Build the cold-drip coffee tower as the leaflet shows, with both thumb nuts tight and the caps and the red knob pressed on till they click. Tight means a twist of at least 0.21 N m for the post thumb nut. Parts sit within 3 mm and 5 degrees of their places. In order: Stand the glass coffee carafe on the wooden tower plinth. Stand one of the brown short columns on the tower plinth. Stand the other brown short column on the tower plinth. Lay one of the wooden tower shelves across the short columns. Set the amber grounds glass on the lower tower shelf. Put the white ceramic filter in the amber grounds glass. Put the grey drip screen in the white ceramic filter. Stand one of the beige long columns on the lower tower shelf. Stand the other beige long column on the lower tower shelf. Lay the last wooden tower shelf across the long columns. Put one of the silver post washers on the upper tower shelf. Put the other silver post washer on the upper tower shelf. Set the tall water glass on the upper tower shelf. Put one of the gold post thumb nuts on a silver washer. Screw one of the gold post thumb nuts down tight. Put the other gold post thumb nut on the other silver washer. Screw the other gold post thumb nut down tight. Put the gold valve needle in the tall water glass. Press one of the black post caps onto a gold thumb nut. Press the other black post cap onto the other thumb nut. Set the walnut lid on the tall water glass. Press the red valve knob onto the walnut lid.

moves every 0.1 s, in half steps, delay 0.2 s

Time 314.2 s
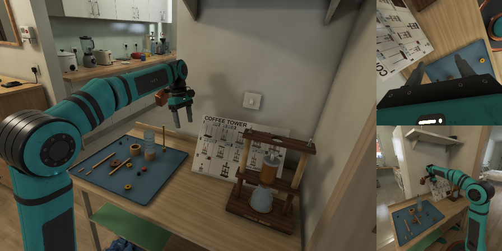C526 R494600454521596484438500422073

R396550563493490491500
R398548563495490492500
R398548563495490492500
R401546560495490492500
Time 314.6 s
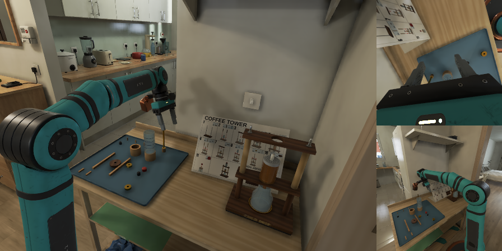C526 R476609466528594481443500418073

R408542554495492492500
R422536547496492494500
R441526535497494497500
R461518523499496497500
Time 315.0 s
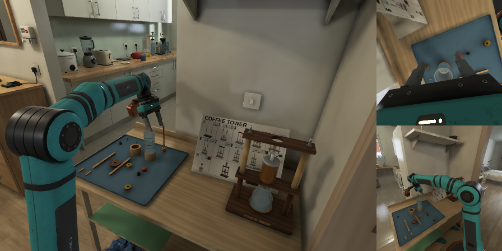C526 R459617477535591479448500415073

R480508512
hold
hold
hold
